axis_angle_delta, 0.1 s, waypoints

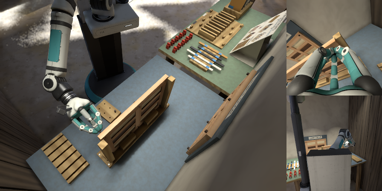R 802 -276 295, 89 36 -29, -27 -11 -96, 7, tips 0 -9 147, 10 -3 147, 8 10 147, -8 11 147, -9 -4 147. Base. Camera 1084 -243 934, -46 27 -85, 44 90 5

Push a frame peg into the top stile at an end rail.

position: 0.2 0.2 -0.1; rotation: -0.05 1.00 -0.08 0.1; gripper: 0.0; thumb: 0.2 0.9 -0.5; index: -1.1 0.3 -0.6; middle: -1.3 -1.3 -1.0; ring: 0.9 -1.1 -0.8; little: 1.8 0.7 -1.2
base: 0.0 0.0 0.0
